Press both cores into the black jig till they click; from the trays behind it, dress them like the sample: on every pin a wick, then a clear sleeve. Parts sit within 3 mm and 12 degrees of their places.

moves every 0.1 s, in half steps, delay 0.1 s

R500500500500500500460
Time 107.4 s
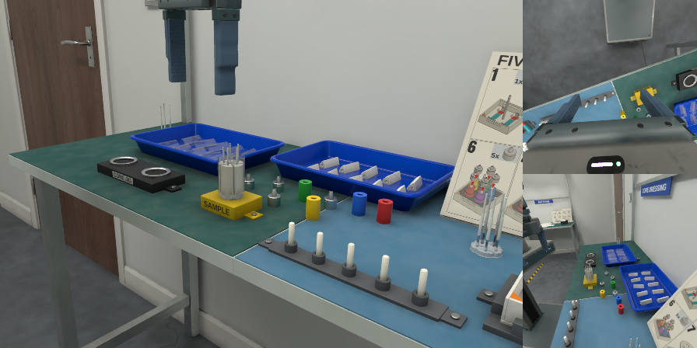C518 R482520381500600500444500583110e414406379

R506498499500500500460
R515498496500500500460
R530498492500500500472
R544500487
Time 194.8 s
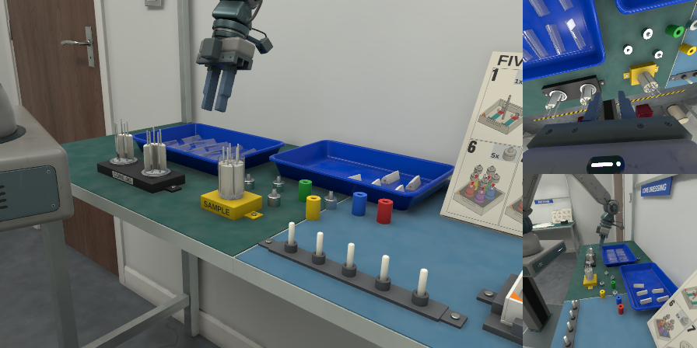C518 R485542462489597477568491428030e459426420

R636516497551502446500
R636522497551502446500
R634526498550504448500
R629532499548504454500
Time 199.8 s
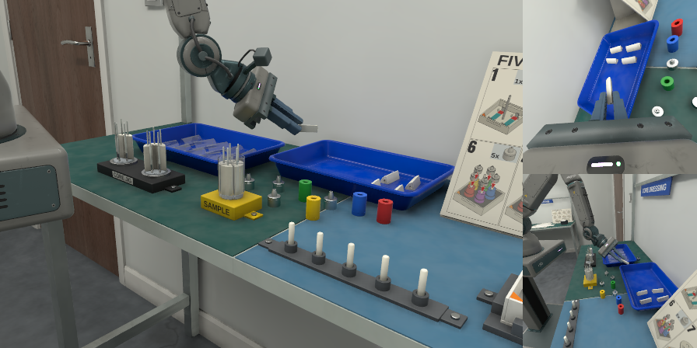C518 R515548467582555515471562427011e439431449

R402470516570576496500
R401472515571574494500
R401474515572572493500
R398478515573572491500
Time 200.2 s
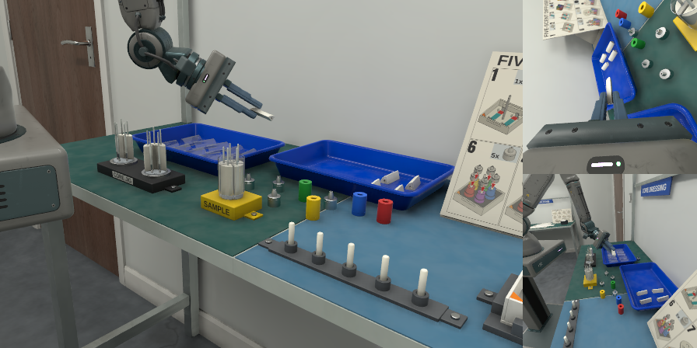C518 R495541471587549496451586488011e426428451

R396480514574572490500
R395480513573574488500
R395484513571574487500
R395486513569576486500
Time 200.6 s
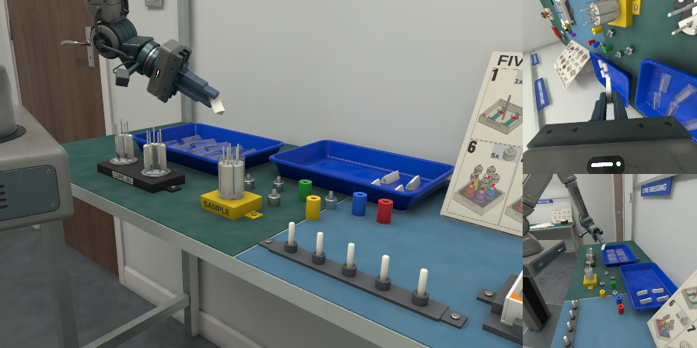C518 R473537473584549477469578555011e417427453

R395490513568578485500
R393492511566580484500
R393496511562580483500
R397498512556580484500
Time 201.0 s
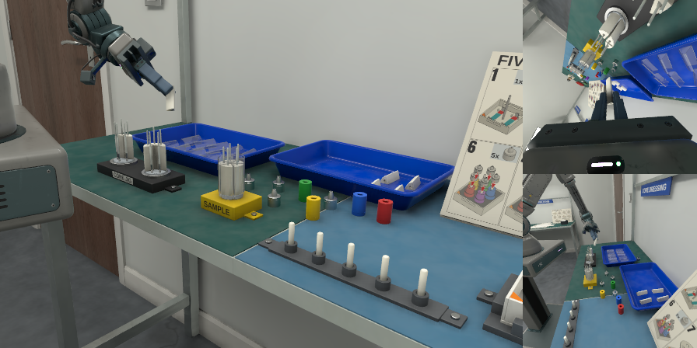C518 R448535476570557456525538589011e409428454

R406502511549580486500
R419506510541574488500
R433510508533564489500
R452512505524550490500
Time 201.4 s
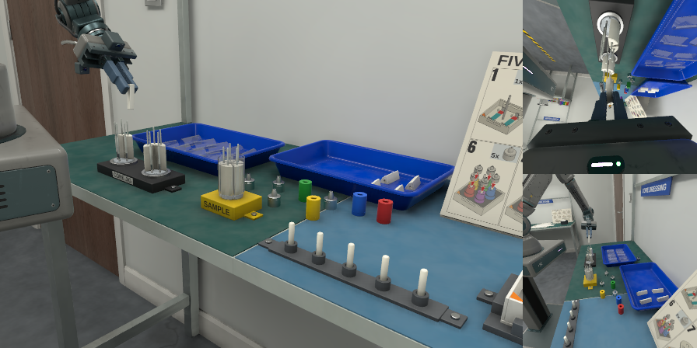C518 R432535478552565445566510574011e406429456

R470514503517538493500
R484512501510522497500
R494510501504512498500
hold
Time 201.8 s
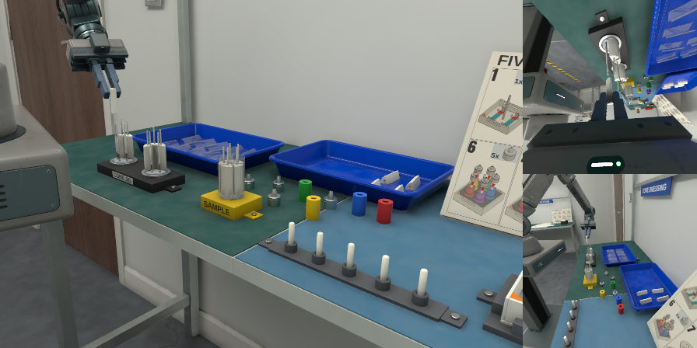C518 R426538479542569441582499557011e406430457

R500502500
hold
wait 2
R500504500502496501500
R500510500502494501500
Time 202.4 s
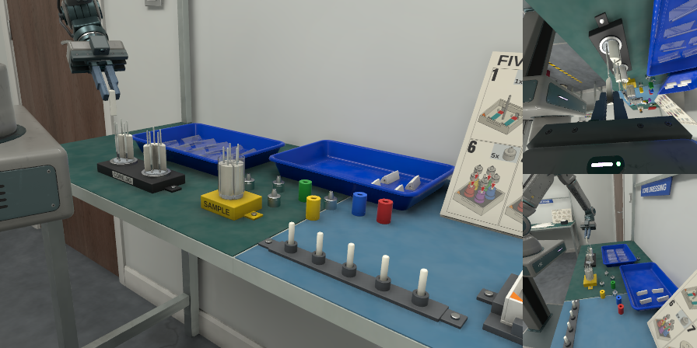C518 R426539479541569441582499557011e406431457

R498514499502494501500
R500516500500496500500
R501514498
R501512498500498500500
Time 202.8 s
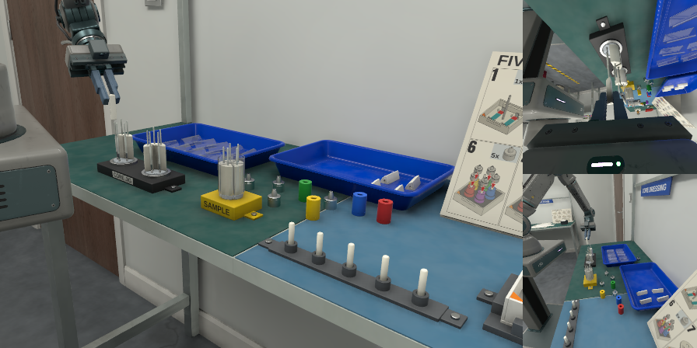C518 R426541479543570443581499559011e406432458

R500514500
R500516500
R500522500
R500524500
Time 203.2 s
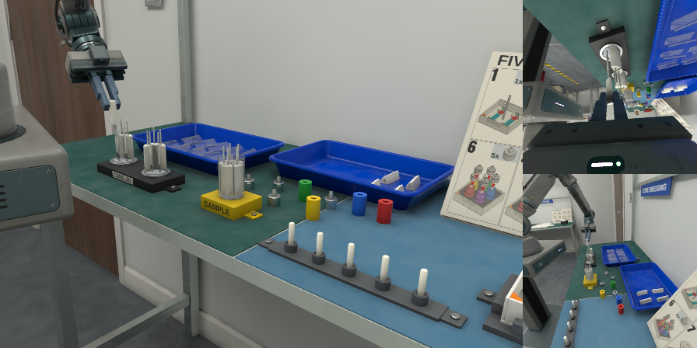C518 R426544479543570443580499560011e406434460

R500520500
R500512500
hold
R500502500
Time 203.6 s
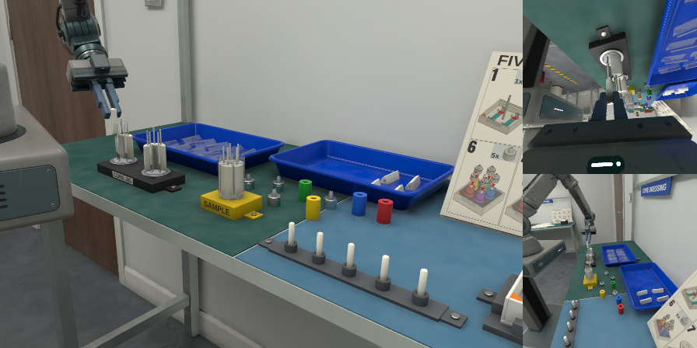C518 R426548479543570443580499560011e406435462

hold
hold
R501500498500500500503
Re493498500
R500500500500500500503
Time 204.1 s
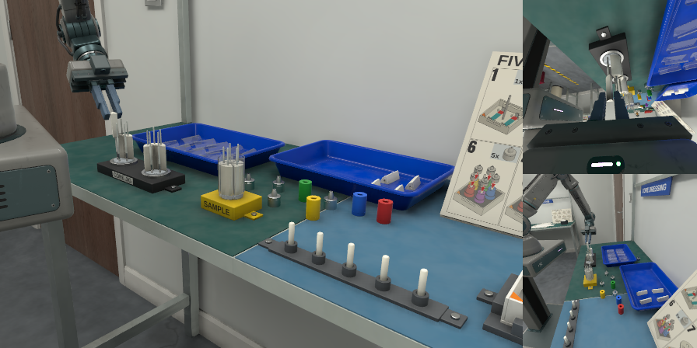C518 R426548479543570443580499560014e405435462

hold
R500500500500500500506
hold
R501496498
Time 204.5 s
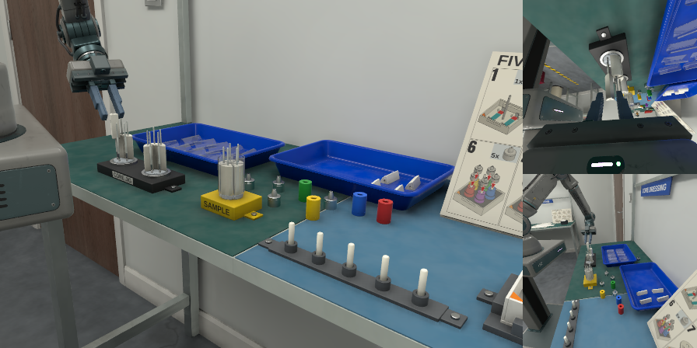C518 R426548479543570443580499560023e405435462

R500486500
R503474500
R510468503501492498500
R524468505499482494500
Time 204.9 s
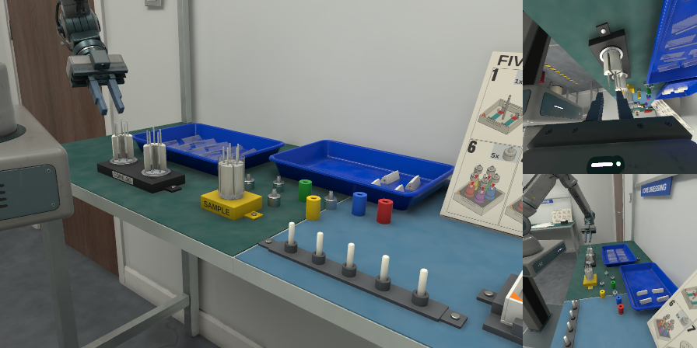C518 R427544479545570444579498561023e405433459

R549476511497468493500
R578484515493454493507
R609492517487440493500
R628494518481430496500e515492489
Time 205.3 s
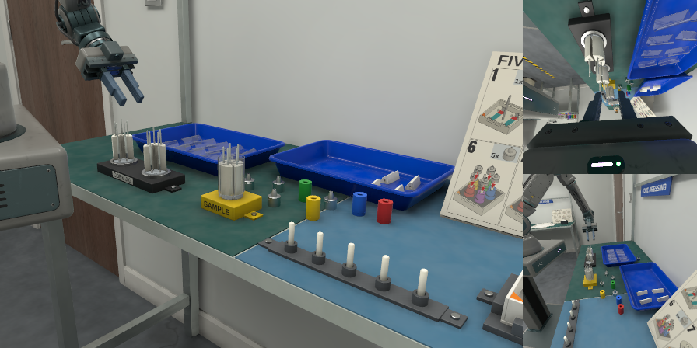C518 R445540482566564460551500586030e406430457

R638498518473424500500
R641500513464422501500
R643504507456420503500
R641506503450420501500
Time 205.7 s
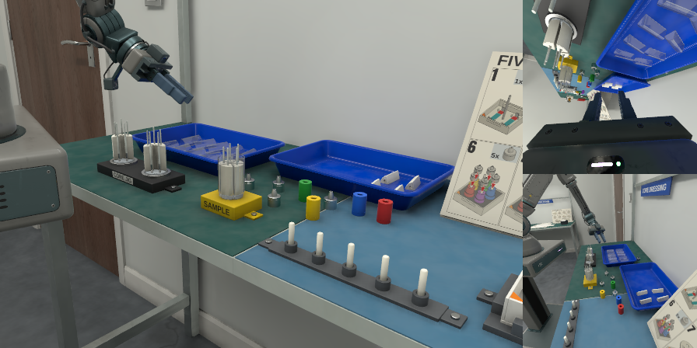C518 R474540484580558485499527596030e413429454

R640506498444418502500
R638508494438418500500
R634510488435418498500
R629512485435420495500
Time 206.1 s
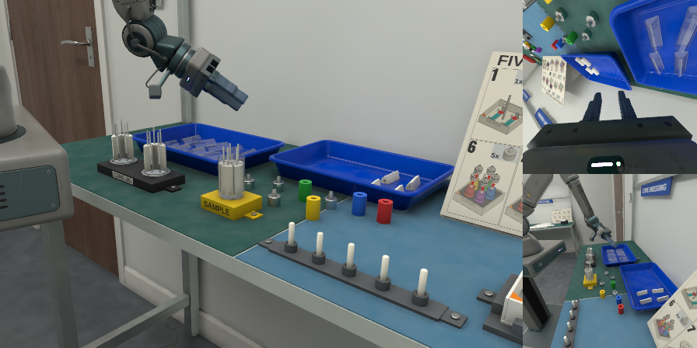C518 R498542483583556504456559568030e425429452

R624512481433420494500
R621514479433420491500
R616514476433420486500
R612516475435420485500
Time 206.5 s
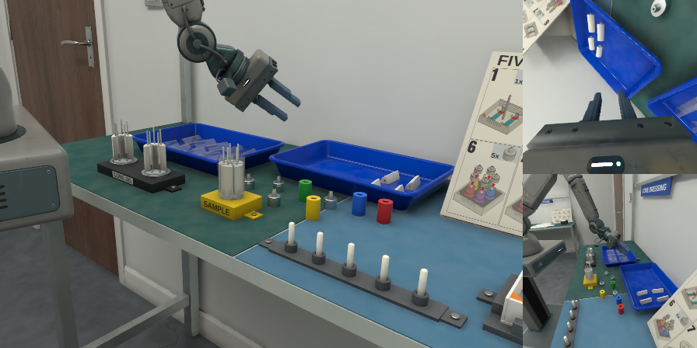C518 R523545478578558523440580502030e440432449

R606516473437418481500
R604518469438418480500
R599518468442418478500
R594520469443418476500
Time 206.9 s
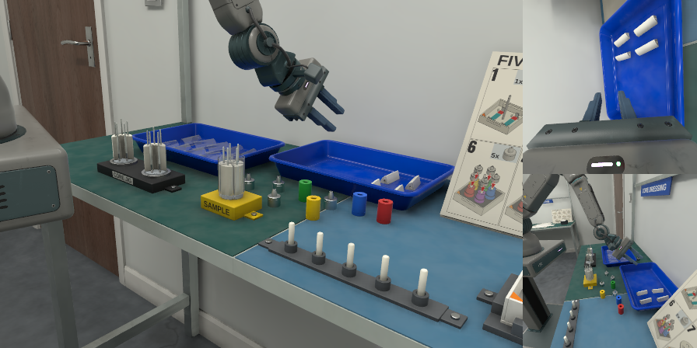C518 R544548472568563538468572438030e458437440

R589520468446416473500
R585524468449416471500
R579526466453416469500
R573530467456416466500
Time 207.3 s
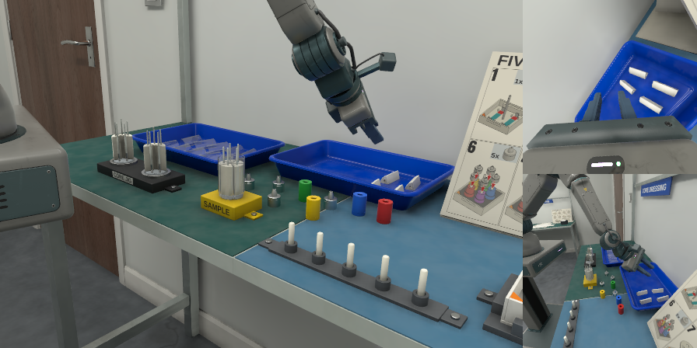C518 R562553465554567550526543414030e475446426

R564534470459418465500
R554540473465422467500
R541540478471434472500
R528540486480448476500
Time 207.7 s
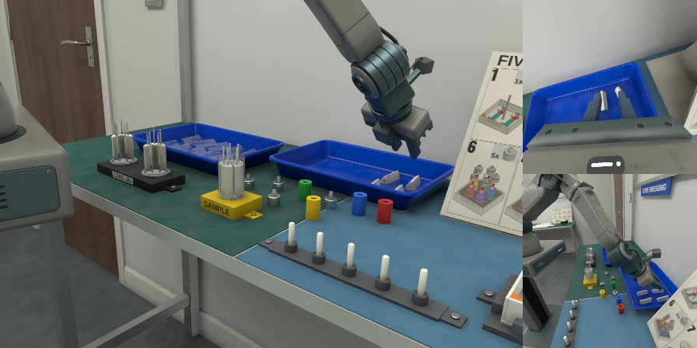C518 R573561459540571558575510435030e485460422

R515532493487466483500
R505526496494480491500
R501514498498492496500
R500504500
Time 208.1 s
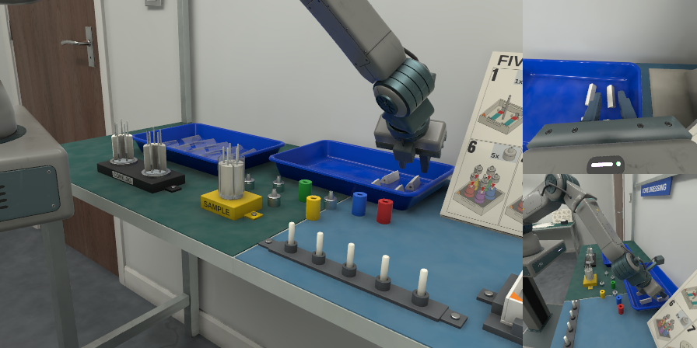C518 R575567458535572560586500449030e488466421

hold
hold
hold
R501510498500502500500
R501522498
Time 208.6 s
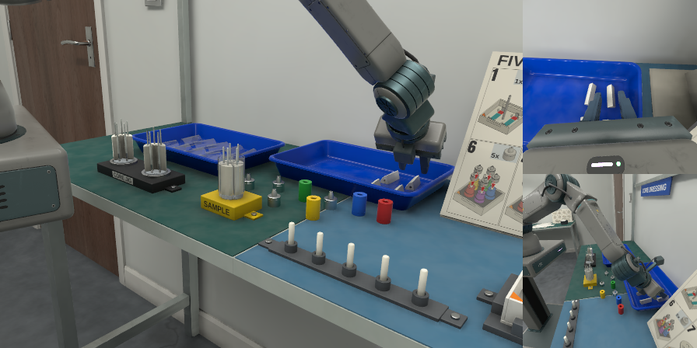C518 R575566458536572560586500449030e488467421

R500532497500502500500
R500534500500502500492
R500530500
R500524500
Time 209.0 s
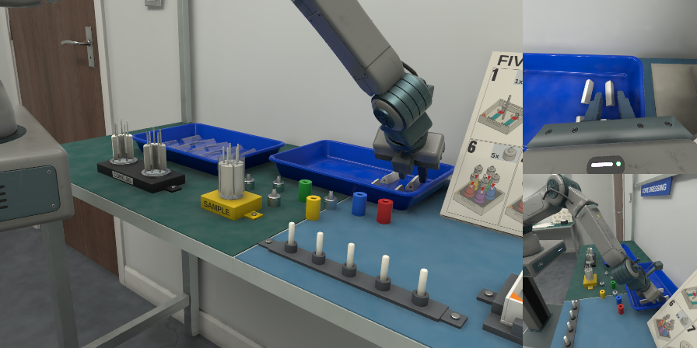C518 R575574458536572559585500447022e490471421

R501512498
R500506500
R500504500
hold
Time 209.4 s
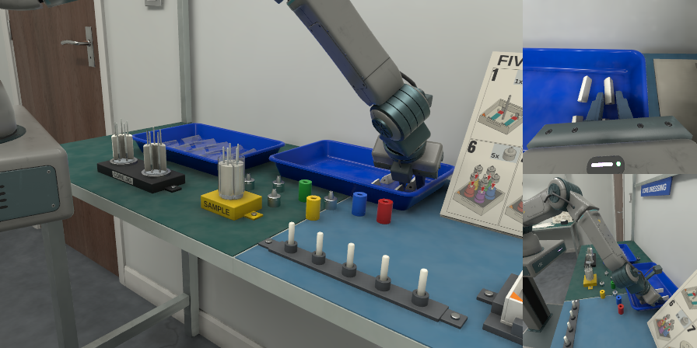C518 R575575458537572559585500447022e490473421

hold
R500502500500500500488
R500500500
hold
hold
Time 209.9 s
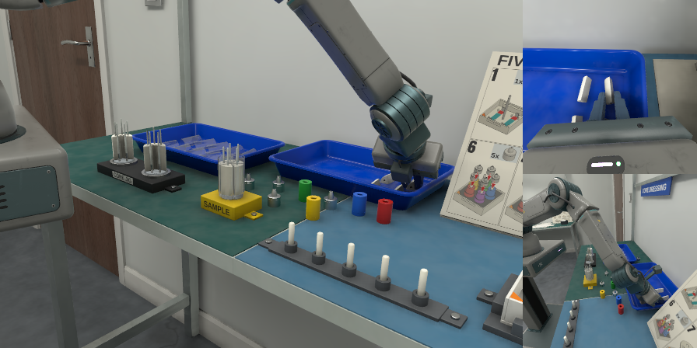C518 R575575458537572559585500447013e490472421

hold
hold
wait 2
R500492500
R497484500500502503500
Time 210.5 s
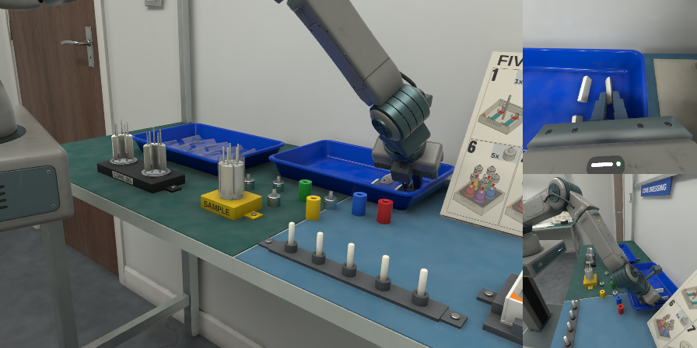C518 R575575458537572559585500447011e490472421

R493468503504510508500
R486454505508522516500
R473440507516538526500
R456436513522552538500
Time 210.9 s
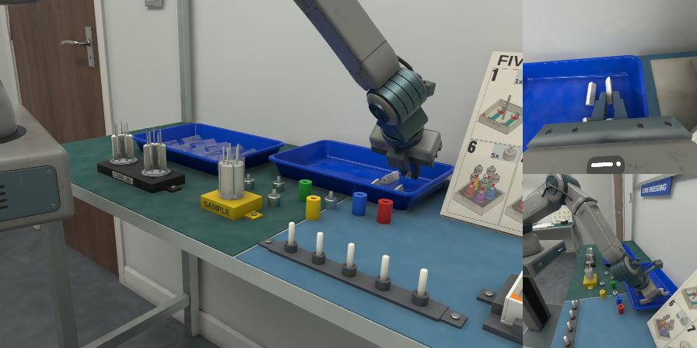C518 R571564459538572558572516432011e487463422

R436436520530566547500
R422440525534576552500
R412448530537580554500
R408452532539582555500
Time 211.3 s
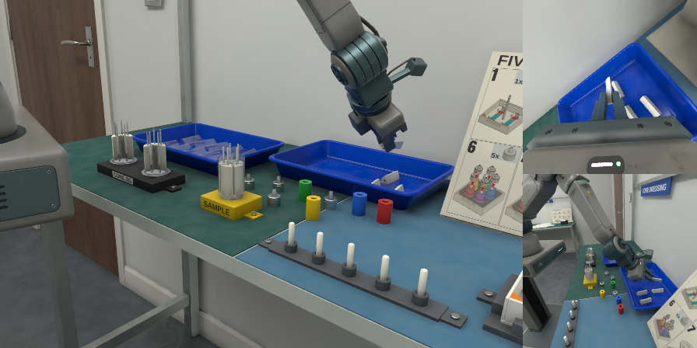C518 R558554464543572555524549416011e476445423

R403458536540582554500
R397462537541582552500
R390466539541582549500
R390468539541582549500
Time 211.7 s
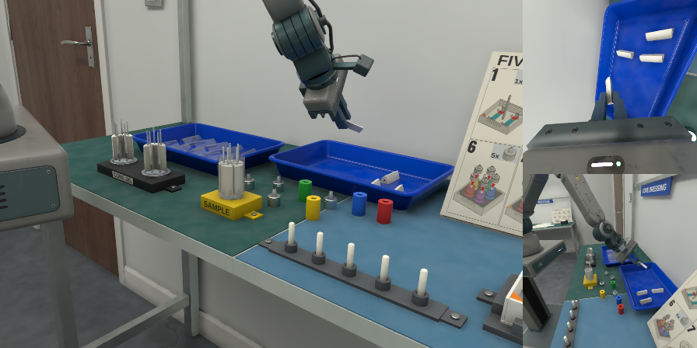C518 R537546471548572550457569441011e462431424

R386470541543580546500
R384474537543580543500
R384476534541576539500
R386478531537572534500
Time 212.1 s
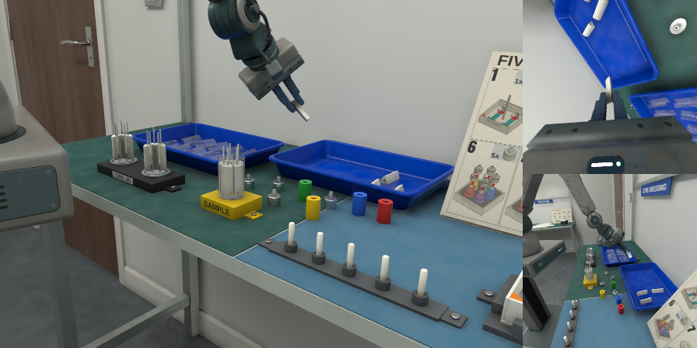C518 R510539481553573544418556506011e444421431

R390482526536566529500
R390486522534560525500
R393488514531556522500
R393488511530552519500
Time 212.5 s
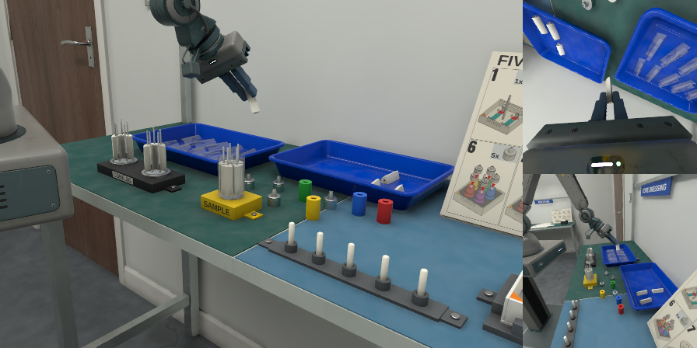C518 R487536485558573538422535552011e424417435

R391490508528550516500
R386494501527548514500
R379494494525546513500
R373496485525546513500
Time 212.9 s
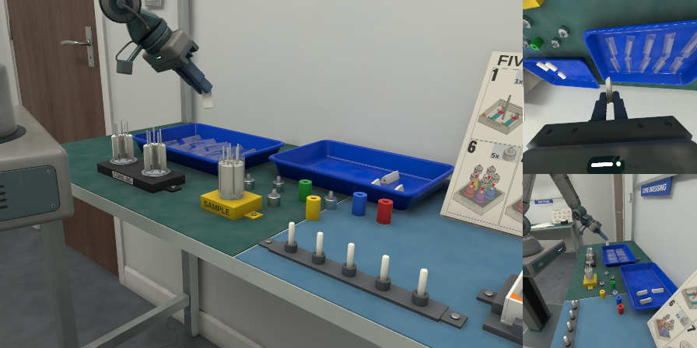C518 R466535486562572532439517577011e407414435

R370498475523544509500
R373502467520538507500
R385506461516532505500
R404508462513526502500
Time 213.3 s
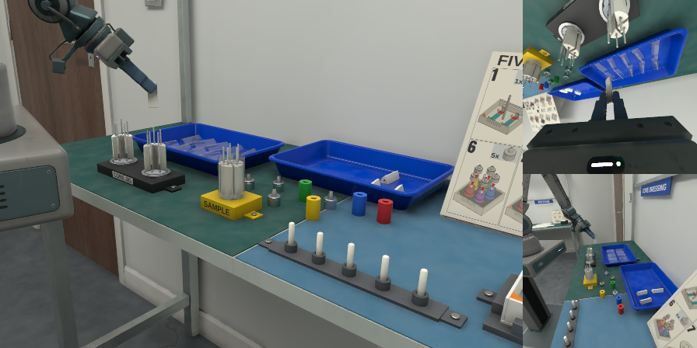C518 R440535480566570526462502593011e395412432

R428512470509520501500
R451516479504514501500
R472516487
R487512493500504500500
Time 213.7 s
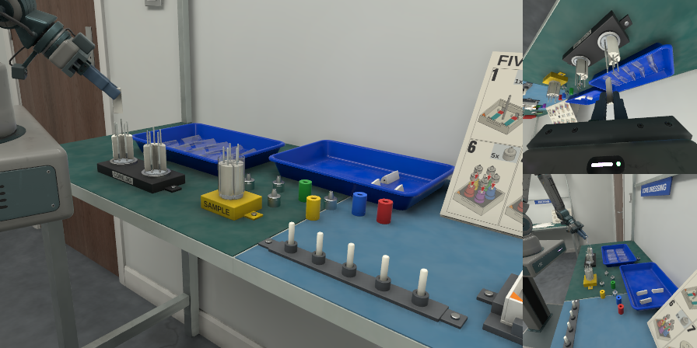C518 R428538475569569522472497596011e389414433

hold
R500502500
hold
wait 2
R500504500500496500500
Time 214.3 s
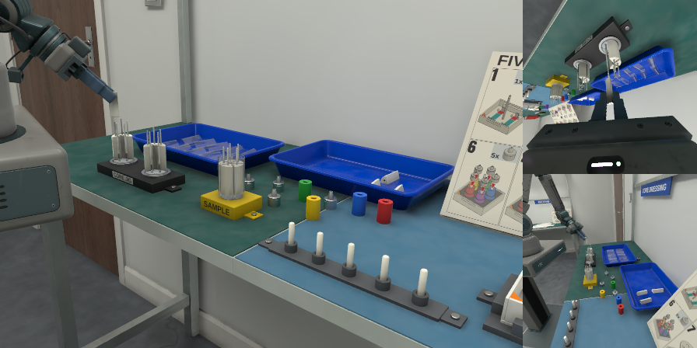C518 R428538475569569521473497596011e389414434

R500508500499492502500
R500514500499492502500
R502514501500494500500
R500514500
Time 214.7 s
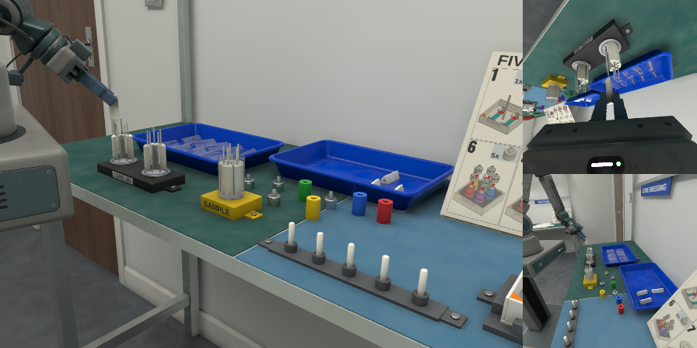C518 R428541475567570524468498595011e388416436

R500512500
R500516500
R500518500
R500526500
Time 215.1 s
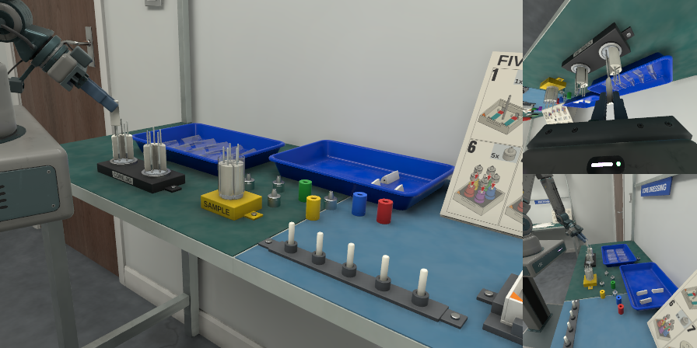C518 R428544475567570525468498595011e387418439

R500532500
R500528500
R500516500
R501506498
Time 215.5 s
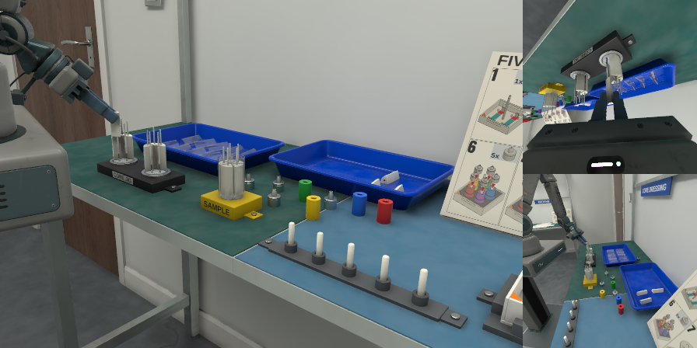C518 R428549475567570524468498595011e385422444

hold
hold
R500500500500500500503
hold
R500500500500500500506
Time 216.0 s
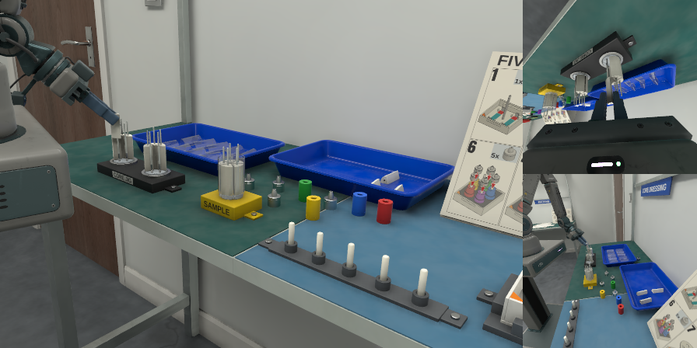C518 R428549475567570525468498595012e385422445

hold
R500500500500500500506
hold
R500498500
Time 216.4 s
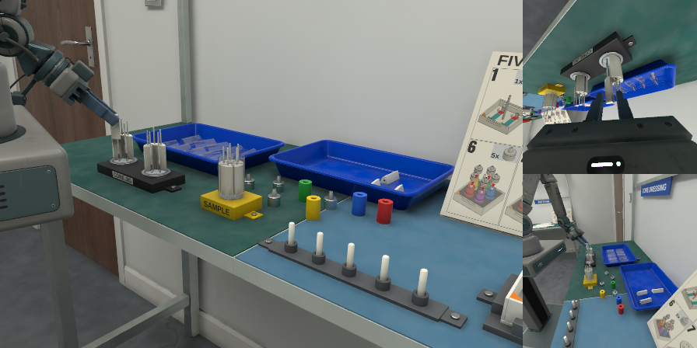C518 R428549475567570525468498595023e385422445

R501486498
R501472498
R511466498505506506500
R524470500512516514500
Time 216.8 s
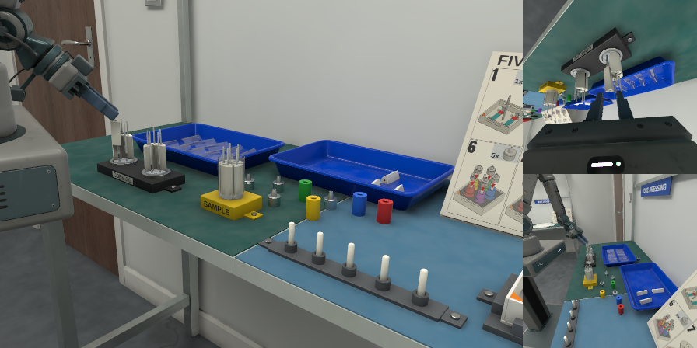C518 R429544475566571524471494595023e387418440

R553478501522528521500
R583484501529538528507
R613488500535548533500
R630490501537554537500
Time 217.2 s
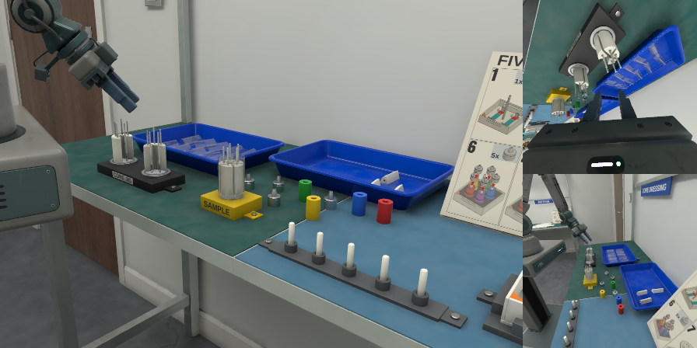C518 R444541475559577523497474596030e400413434

R638494501539556535500
R636496500535556533500
R629500499533554529500
R622500502531550525500
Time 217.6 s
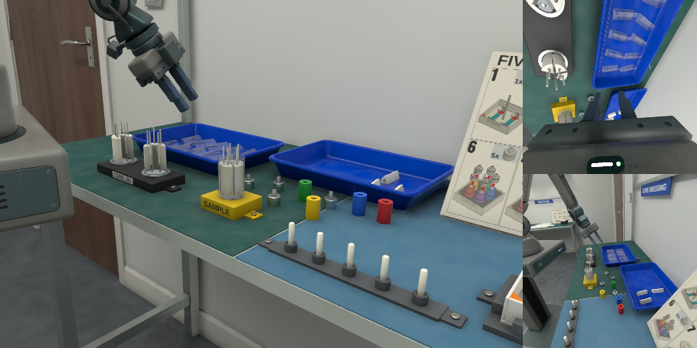C518 R475541475548585523546454576030e416413432

R618502501531548522500
R618502501531548522500
R620504501531550522500
R625506501534552522500
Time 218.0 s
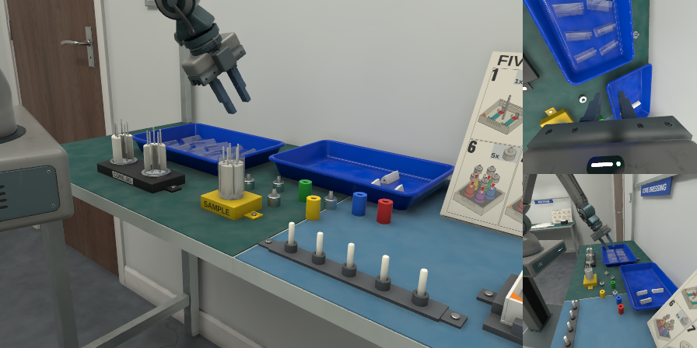C518 R497541474543587525572450548030e434417430

R632508502536554521500
R642508499539556521500
R645512501542556520500
R644514503543558519500
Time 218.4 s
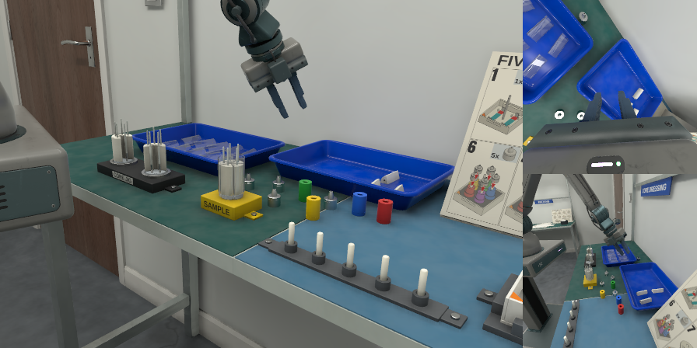C518 R525544474541585532590456503030e454425426

R645518501545558520500
R642522502548556520500
R635528501548552520500
R623532500548548520500
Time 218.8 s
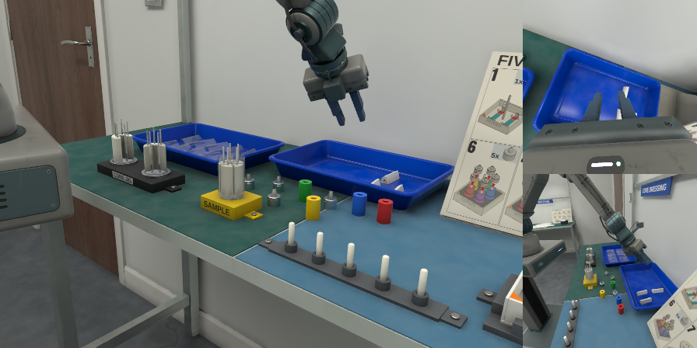C518 R554549473544580542586476455030e473439421

R596534503541538515500
R571536504533530512500
R542532503523522509500
R520526502514512505500
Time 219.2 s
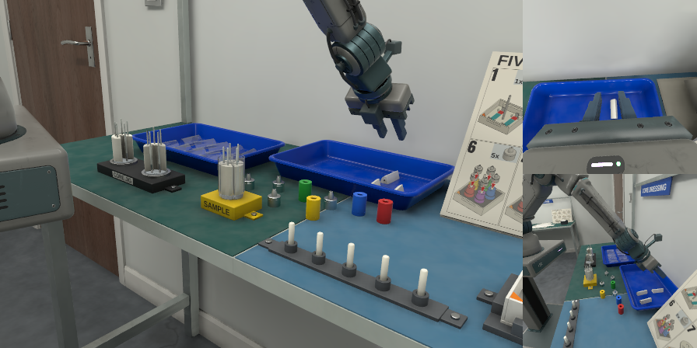C518 R570556473547573550574498433030e484453415

R505514504506506502500
R503504500
hold
hold
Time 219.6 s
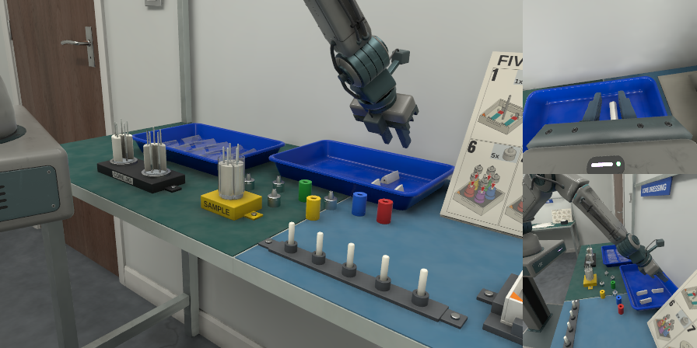C518 R570558473548572550572500431030e486455413

hold
hold
B496500500
B485500500
B469500500
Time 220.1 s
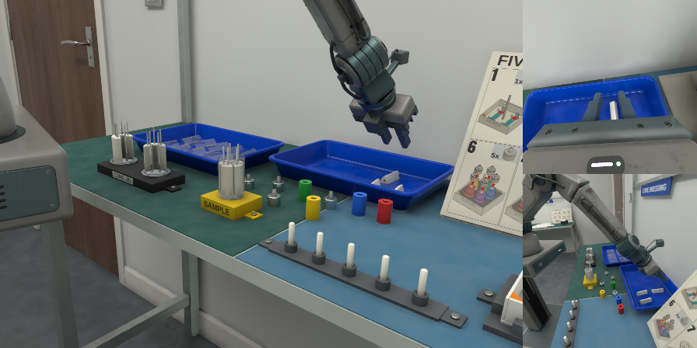C518 R569558473548572550572500431030e484455412

B454500500
B445500500
B443500500
B448500500
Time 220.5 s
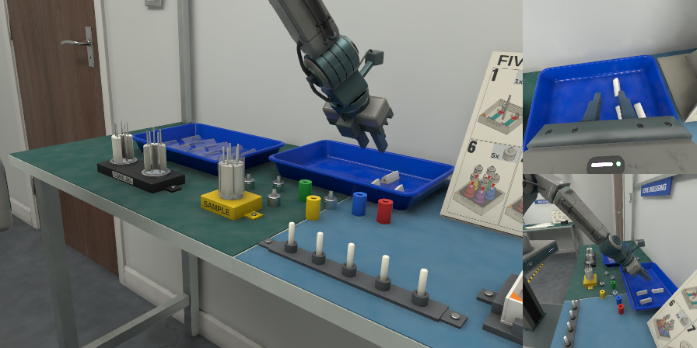C518 R551558461548572550572500431030e467455401

B458500500
B474500500
B490500500
hold
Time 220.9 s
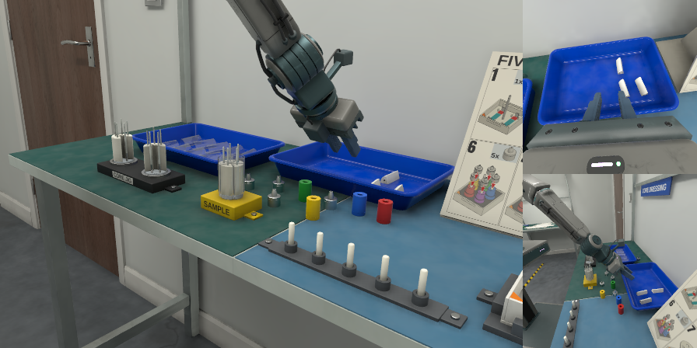C518 R541557453548572550572500431030e457455394

hold
hold
hold
hold
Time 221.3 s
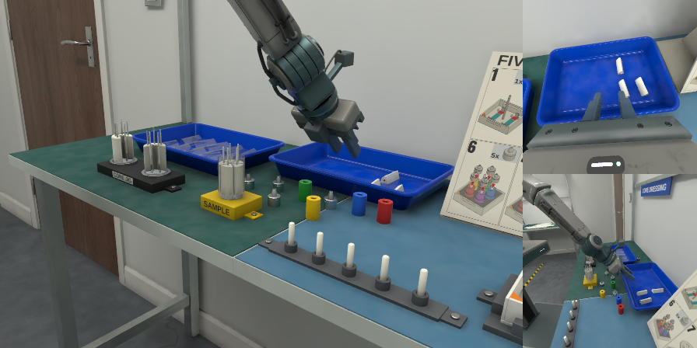C518 R542558454548572550572500431030e457455394

R513500507
R528498513
R552500528
R570502536
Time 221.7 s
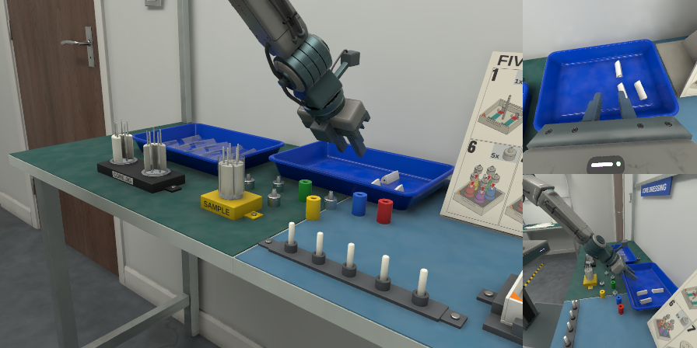C518 R547558456548572550572500431030e457459400

R577508541
R575514537
R564526531
R550536524
